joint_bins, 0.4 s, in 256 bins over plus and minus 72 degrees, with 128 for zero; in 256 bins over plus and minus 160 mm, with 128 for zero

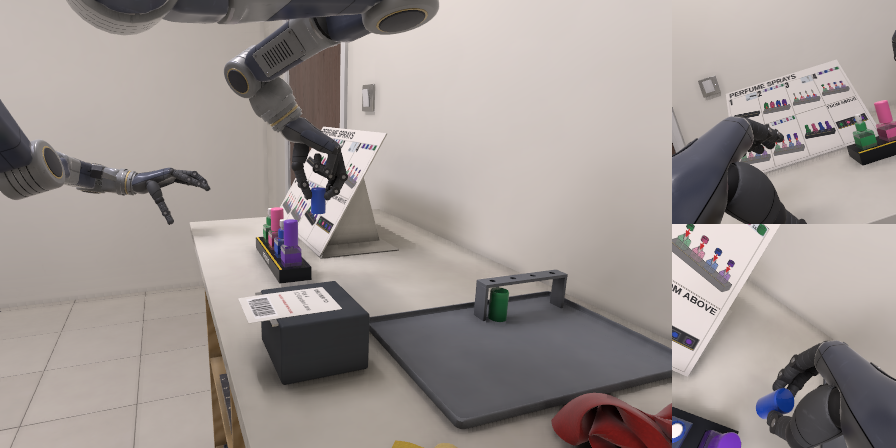R joints 37 93 -106 104 58 -94 123, 488 -215 1005, 0 0 -100, 60 -80 0, 19, tips 15 30 124, 23 64 125, 5 64 125, -10 43 56, -22 41 51. L joints 16 43 25 35 65 -91 -85, 604 199 929, 16 -73 -66, -57 48 -66, 96, tips 15 12 123, 21 -106 124, 4 -106 125, -13 -107 122, -28 -104 102. Torso joints 656. Base. Camera -263 -584 1149, 89 39 -24, 41 -91 1

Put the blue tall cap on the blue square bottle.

106 123 128 115 126 129 126 10 128 128 128 128 128 128 128 128 128 128 128 128 128 128 128 128 128 128 128 128 128 128 255 128 128 128 128 128 128 128 128 128 128 128 128 128 128 128 129 128 128 128
